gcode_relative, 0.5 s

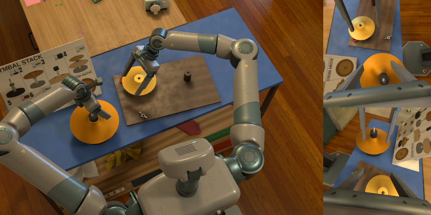R 642 -45 138, -9 53 -84, 99 16 0, 101. L 589 116 137, 5 -33 -94, -99 -17 1, 101. Base. Camera -245 254 1719, 41 -21 -89, -41 -91 2

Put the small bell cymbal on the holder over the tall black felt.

T1 G91 G1 X43.3 Y-104.1 Z-18.0 A-7.8 B-1.5 C0.2 S100.8
T2 G91 G1 X57.4 Y-78.1 Z-15.7
